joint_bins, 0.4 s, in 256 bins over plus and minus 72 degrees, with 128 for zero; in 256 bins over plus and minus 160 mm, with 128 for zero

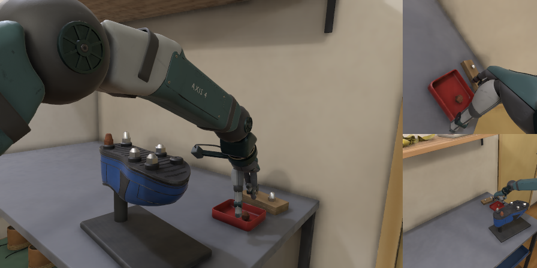R joints -24 47 65 31 -10, 723 307 49, 6 -9 -99, 84 54 0, 72, tips 15 -12 123, 15 105 124, 6 44 74. Torso joints 468. Base. Camera 291 -186 328, 51 84 -17, 86 -51 4

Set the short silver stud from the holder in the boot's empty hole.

122 140 104 139 126 124 128 142 127 128 114 126 128 128 128 128 128 128 128
